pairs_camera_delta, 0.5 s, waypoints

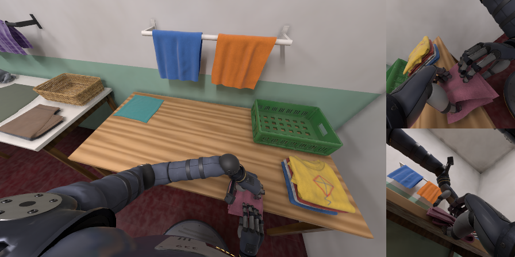R 209 335 534, 17 -63 76, 3 -76 -64, 41, tips 15 19 124, 21 74 125, 4 75 125, -12 74 122, -28 76 109. L 226 281 561, 4 65 76, -96 -19 21, 73, tips 15 -3 124, 21 -91 126, 4 -91 125, -12 -91 122, -28 -93 108. Base. Head 14 48. Camera 629, 0 -67 -74

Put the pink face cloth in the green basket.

R: position x=+0 y=-2 z=+1 grip=-16 thumb thumb_x=+0 thumb_y=+10 thumb_z=+0 index index_x=+0 index_y=-9 index_z=+0 middle middle_x=+0 middle_y=-10 middle_z=+0 ring ring_x=+0 ring_y=-9 ring_z=+0 little little_x=+0 little_y=-9 little_z=+0 | L: position x=-1 y=+1 z=+3 rotation rx=+0.1 ry=-0.5 rz=+0.2 thumb thumb_x=+0 thumb_y=+1 thumb_z=+0 index index_x=+0 index_y=+1 index_z=+0 middle middle_x=-1 middle_y=+1 middle_z=+1 ring ring_x=+0 ring_y=+0 ring_z=-1 little little_x=+0 little_y=+0 little_z=+0 | base forward=+0 left=+0 turn_left=+0.0 | head pan=-0.1 tilt=+0.0
